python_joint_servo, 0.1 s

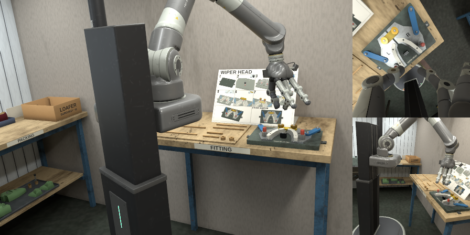R joints -28 38 -46 109 14 52 65, 566 -112 175, -1 -13 -99, -34 -93 12, 32, tips 0 -29 176, 30 124 157, 0 26 178, -30 122 159. Torso joints 852. Base. Camera -561 -864 523, 59 76 -27, 77 -63 -9
arm.servo_j([-0.489, 0.664, -0.810, 1.907, 0.249, 0.909, 1.128])
arm.gripper.move(0.032)
arm.move_thumb(0.000, -0.029, 0.176)
arm.move_index(0.030, 0.124, 0.157)
arm.move_middle(0.000, 0.026, 0.178)
arm.move_ring(-0.030, 0.122, 0.159)
torso.move(0.852)
base.move(0.000, 0.000, 0.000)

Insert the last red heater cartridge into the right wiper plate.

finish()
